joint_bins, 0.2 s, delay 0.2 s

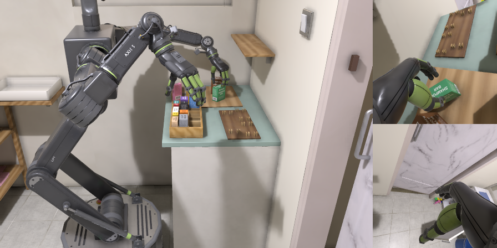R joints 142 96 -101 130 75 -111 61, 319 -443 343, -1 -1 -100, 79 -62 0, 96, tips 15 -12 123, 21 106 124, 4 106 125, -13 107 122, -28 104 102. L joints 87 45 -101 57 126 -52 -54, 613 297 109, -1 0 -100, -60 80 0, 48, tips 15 -15 125, 23 -78 126, 7 -79 125, -10 -40 66, -22 -39 59. Torso joints 407. Base. Camera 187 -1338 708, 13 88 -45, 99 -15 0

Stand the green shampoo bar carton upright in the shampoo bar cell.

128 128 128 128 128 128 128 255 128 128 128 128 128 128 128 128 128 128 128 128 128 128 128 128 128 128 128 128 128 128 128 128 128 128 128 128 128 128 128 128 128 128 128 128 128 128 128 128 128 128
